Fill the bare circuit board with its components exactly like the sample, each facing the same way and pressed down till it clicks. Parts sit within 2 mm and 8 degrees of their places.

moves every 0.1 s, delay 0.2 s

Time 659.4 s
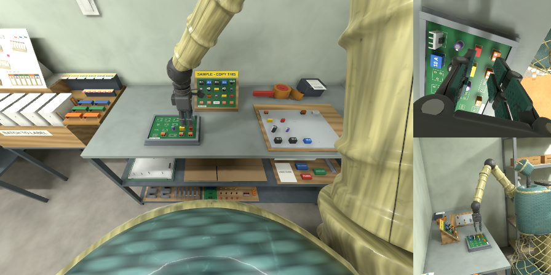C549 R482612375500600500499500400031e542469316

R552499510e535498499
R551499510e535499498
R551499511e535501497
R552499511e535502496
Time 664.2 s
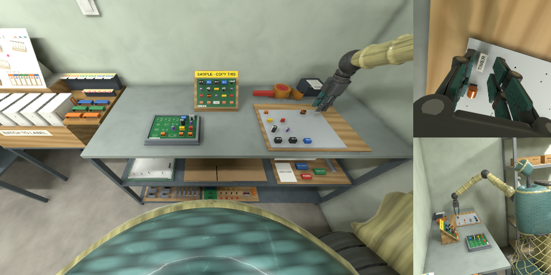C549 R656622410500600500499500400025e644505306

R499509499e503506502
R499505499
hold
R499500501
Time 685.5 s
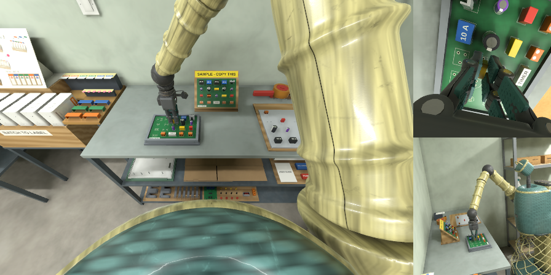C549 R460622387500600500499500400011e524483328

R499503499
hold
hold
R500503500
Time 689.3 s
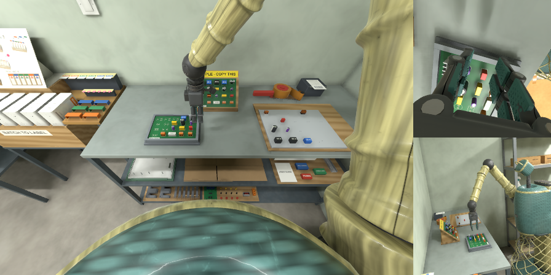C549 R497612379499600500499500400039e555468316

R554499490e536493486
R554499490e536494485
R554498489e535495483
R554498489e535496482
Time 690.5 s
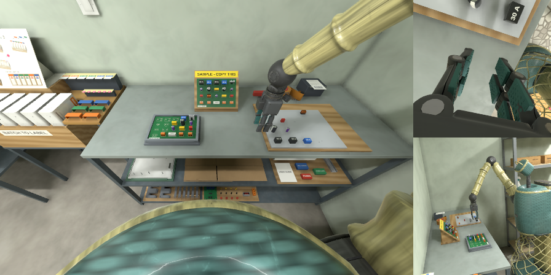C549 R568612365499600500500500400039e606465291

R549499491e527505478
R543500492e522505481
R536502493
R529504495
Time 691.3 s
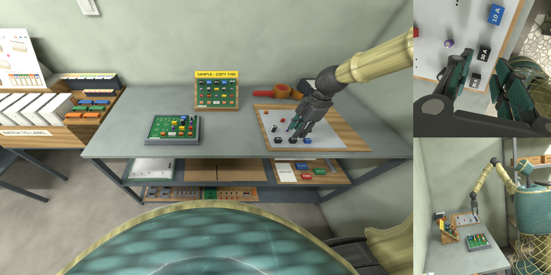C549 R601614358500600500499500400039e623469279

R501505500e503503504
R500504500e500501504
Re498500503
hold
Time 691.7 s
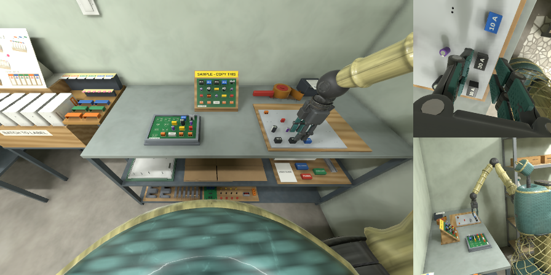C549 R603618358500600500499500400039e625471280

hold
hold
R498506500500500500494
R498512500
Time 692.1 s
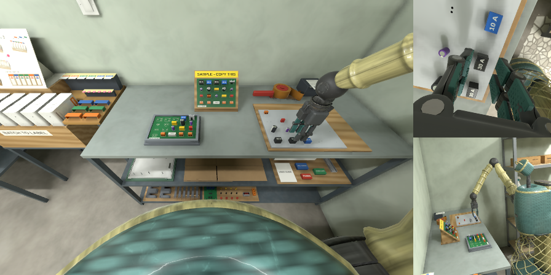C549 R603618358500600500499500400039e624471281

R498515501
R499514500
R500510500
R500506499
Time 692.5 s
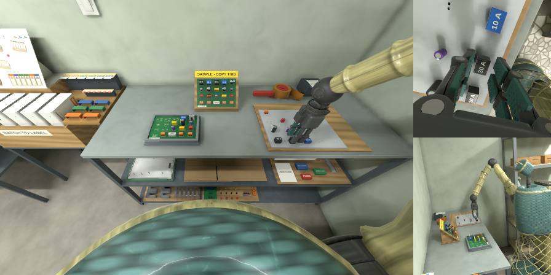C549 R603624358500600500499500400033e622472287

R499502500500499500500
Re504503499
hold
R500499500500500500468
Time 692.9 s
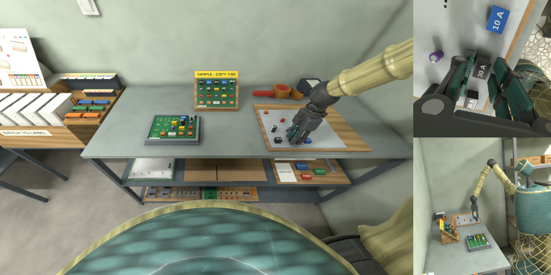C549 R603626358500600500500500400033e623473288

hold
hold
hold
R500500499
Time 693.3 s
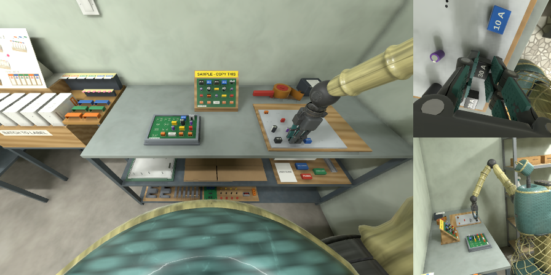C549 R603626358500600500500500400022e623473288

hold
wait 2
R500495500
R500491500
R499484500
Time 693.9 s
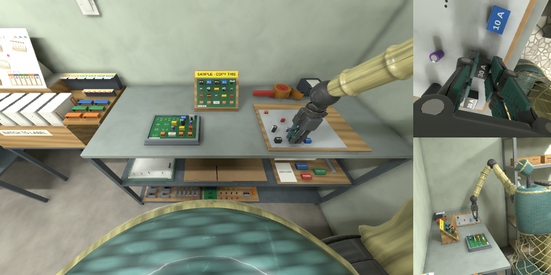C549 R603625358500600500500500400021e623473287

R496479501
R490476503e499493486
R483477504
R475479507
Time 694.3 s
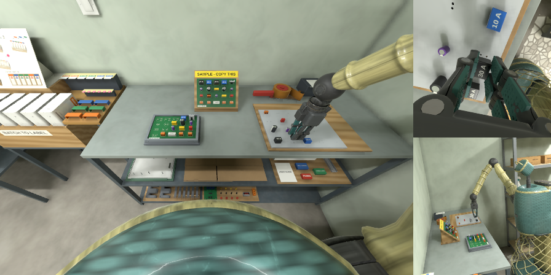C549 R601617359500600500500500400021e623470282

R468483508e485492504
R459489510e480494513
R453496513e475495521
R449499514e471496525
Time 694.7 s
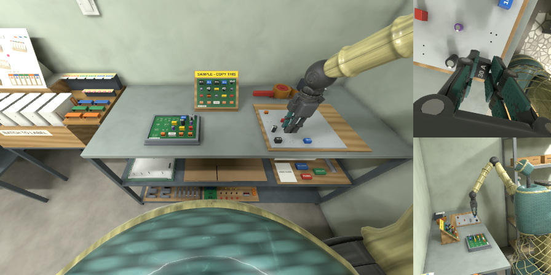C549 R590610361501600500500500400021e618467282

R447499514e470497525
R448500513e469498524
R448500513e469499524
R447500514e468500523
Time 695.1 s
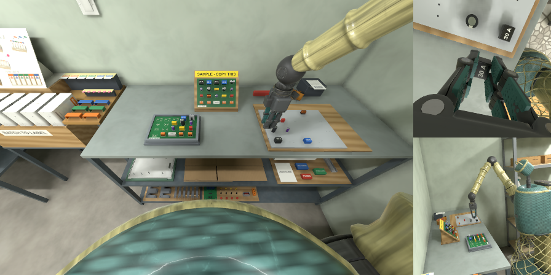C549 R565610368501600500500500400021e600464295

R447500514e468502522
R447500514e468503521
R448500514e467503520
R448500514e466504519
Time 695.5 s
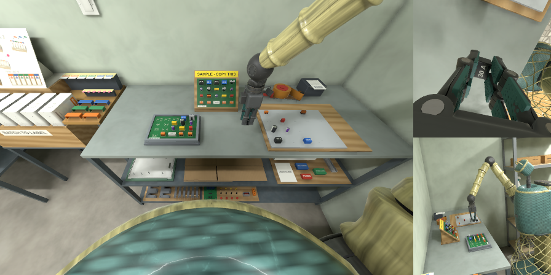C549 R545610374501600500500500400021e588465303

R448500513e467505518
R448500514e467506517
R448500514e466508516
R448500514e467508515
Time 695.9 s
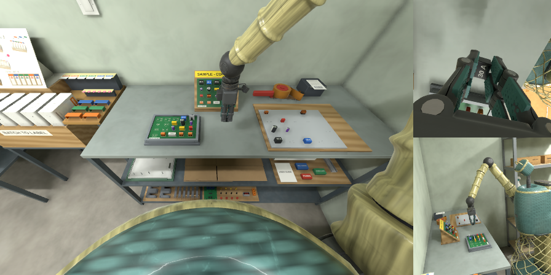C549 R519610380501600500499500400021e568467313

R448500514e467509515
R448500514
R448500514501499501500
R449500513e468512512
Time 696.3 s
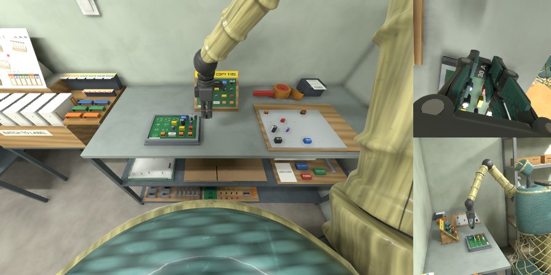C549 R496610387501600499499499400021e552471320

R451499513e470514512
R454500512e471514511
R459501511
R466502509
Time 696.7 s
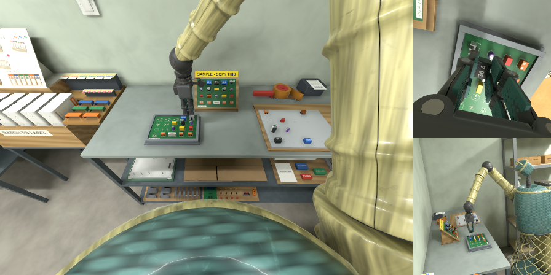C549 R477610392501600500500500400021e541476324

R473503507
R480504505
R487505503
R493505501
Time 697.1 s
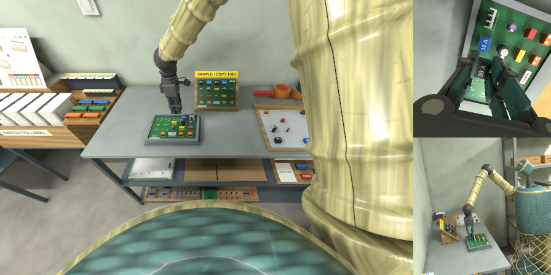C549 R463611396501600500500500400021e530481327

R497504501
R499503501
R500502500
hold
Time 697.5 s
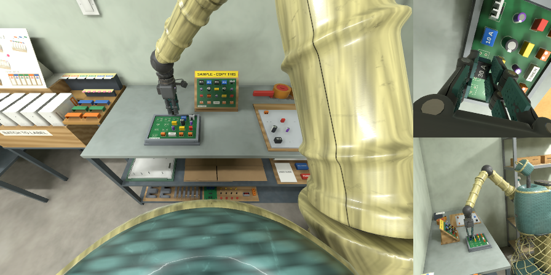C549 R460613396500600500500500400021e526483329

R501499500
hold
hold
hold
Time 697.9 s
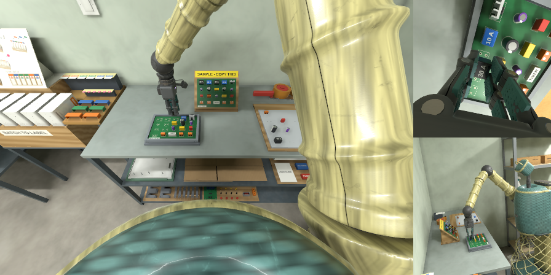C549 R460614396500600500500500400021e526484329

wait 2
R500505499e502504504
R500511499
R500514500
R500513500
R500511499
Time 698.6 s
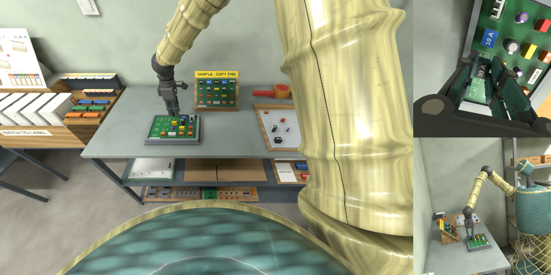C549 R460616396500600500500500400021e526485330

R500508499
R500506500
R499505500
R499503500
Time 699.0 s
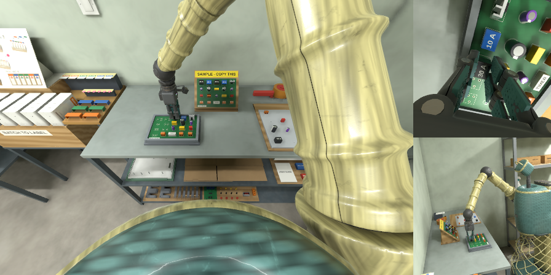C549 R460622396500600500500500400021e524487332

hold
hold
R500503499
R500507499
R500511499
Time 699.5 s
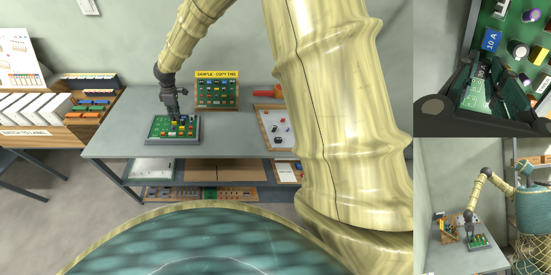C549 R460623396500600500500500400021e524488332

R500513499
hold
R500511500
R500507500
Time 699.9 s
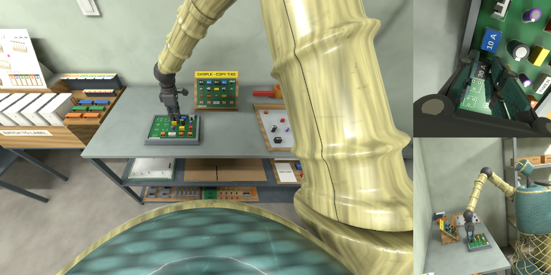C549 R460623397500600501500501400021e523488333

R500502500
R500498500e505499501
R500496500e505499501
R500496500e503498500
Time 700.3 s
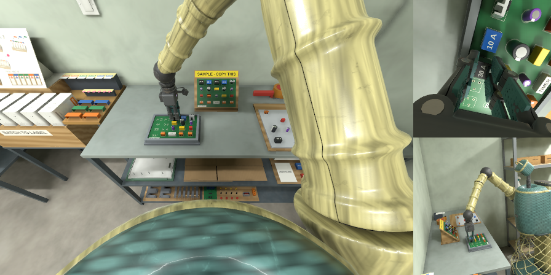C549 R460623396501600500500500400021e524488332

Re502499500
hold
R500498500
hold
hold
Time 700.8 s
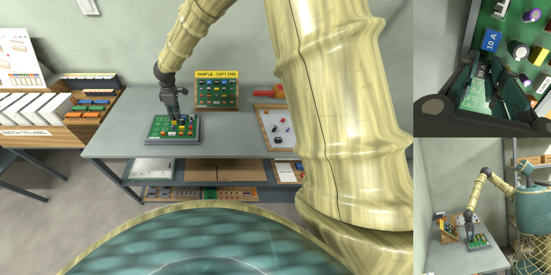C549 R460622396500600501500501400021e525488332

hold
R500501500
R500503499499500500510
R500502499499500500506
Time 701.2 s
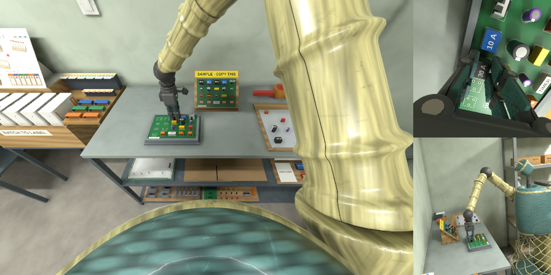C549 R460622396500600501500501400021e525488332

hold
hold
hold
R499497500
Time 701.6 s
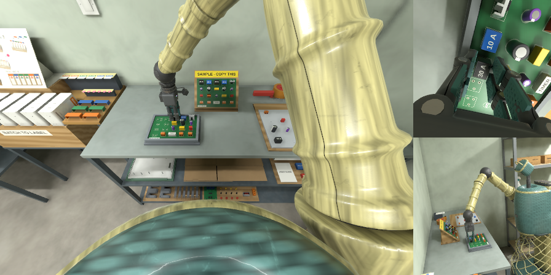C549 R460623396500600500500500400028e525488333

R499493500
R500489500
R501486500
R504483499
R508483498500500500511
